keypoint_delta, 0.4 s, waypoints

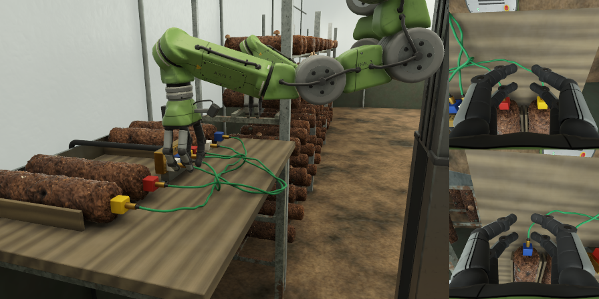R 109 256 1382, 2 100 0, -26 0 -97, 22, tips 19 -19 147, 18 19 147, -18 19 146, -18 -19 147. L -93 256 777, 5 100 -1, -38 1 -92, 23, tips 18 19 146, 18 -19 146, -18 -19 146, -18 19 147. Base. Camera 400, -1 28 96, 100 3 0

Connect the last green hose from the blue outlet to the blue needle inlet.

R527495499502501499502501499i500500499m500500500r500500500 L496496424502500502498501494t500500500i500500500m500500500r500500500 B500500500
